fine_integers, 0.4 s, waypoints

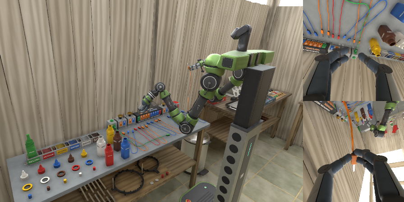R 527 -130 531, 25 92 -31, -92 33 24, 5, tips 0 -11 144, 12 10 146, -12 12 146. L 481 460 271, 43 12 -90, -20 98 3, 22, tips 0 20 145, 12 -19 147, -12 -19 147. Base. Camera -560 1295 902, 69 -62 -38, -65 -76 5
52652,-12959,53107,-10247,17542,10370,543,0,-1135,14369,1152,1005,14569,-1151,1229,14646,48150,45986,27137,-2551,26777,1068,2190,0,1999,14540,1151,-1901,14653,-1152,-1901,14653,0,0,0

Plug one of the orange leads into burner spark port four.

56661,-18257,41253,-7897,21167,7807,0,0,1250,13064,1152,-862,13623,-1151,-895,13639,48139,45973,27143,-2548,26776,1083,2221,0,2025,14547,1152,-1935,14663,-1152,-1935,14663,-7,-2,-2
